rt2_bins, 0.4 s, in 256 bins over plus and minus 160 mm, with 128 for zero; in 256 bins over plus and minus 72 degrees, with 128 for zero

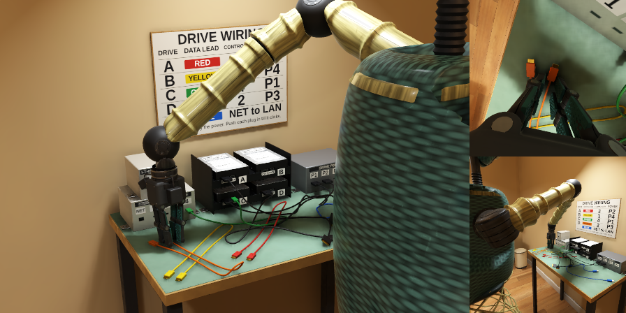R 673 185 23, -7 0 -100, 10 -100 0, 20. Base. Camera -493 692 619, 82 -49 -30, -52 -85 -3

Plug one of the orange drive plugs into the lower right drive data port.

0 128 128 128 128 128 128 237 128 128 128
